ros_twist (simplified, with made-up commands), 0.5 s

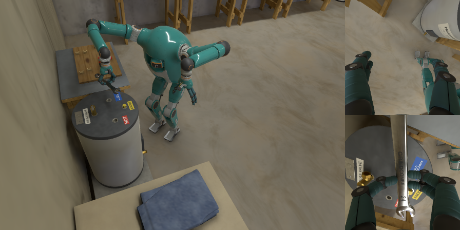R 525 -137 925, 11 -1 -99, -97 20 -11, 18, tips 0 -18 131, 12 17 131, -12 17 130. L 424 428 1029, 0 0 -100, 0 -100 0, 126, tips 0 75 145, 12 -74 147, -12 -74 147. Base. Camera 1367 945 2001, -58 -37 -73, -56 83 3

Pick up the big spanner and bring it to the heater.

right_twist: {linear: {x: 0.001, y: -0.006, z: -0.073}, angular: {x: 0.00, y: 0.00, z: 0.00}}
right_gripper: {position: 0.004}
right_thumb: {thumb_x: 0.000, thumb_y: 0.000, thumb_z: 0.000}
right_index: {index_x: 0.000, index_y: 0.000, index_z: 0.000}
right_middle: {middle_x: 0.000, middle_y: 0.000, middle_z: 0.000}
left_twist: {linear: {x: 0.000, y: 0.000, z: 0.000}, angular: {x: 0.00, y: 0.00, z: 0.00}}
left_gripper: {position: 0.126}
left_thumb: {thumb_x: 0.000, thumb_y: 0.000, thumb_z: 0.000}
left_index: {index_x: 0.000, index_y: 0.000, index_z: 0.000}
left_middle: {middle_x: 0.000, middle_y: 0.000, middle_z: 0.000}
cmd_vel: {linear: {x: 0.000, y: 0.000}, angular: {z: 0.000}}
